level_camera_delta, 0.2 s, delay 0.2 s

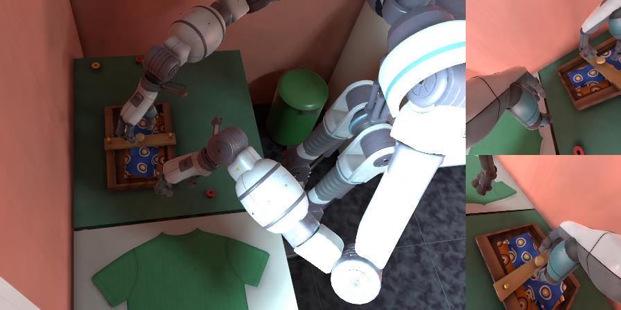R -160 1258 796, 3 100 0, -75 2 -66, 44, tips 21 26 153, 34 90 155, 9 90 154. L -26 1214 592, 0 100 0, 97 0 25, 44, tips 21 -26 153, 30 -90 155, 5 -90 155. Base. Camera 1349, 9 86 50, 99 -11 0

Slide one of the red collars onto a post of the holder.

R492471569500514500499t500500500i500499500m500500500 L500500500500500500501t500501500i500500500 B500500500
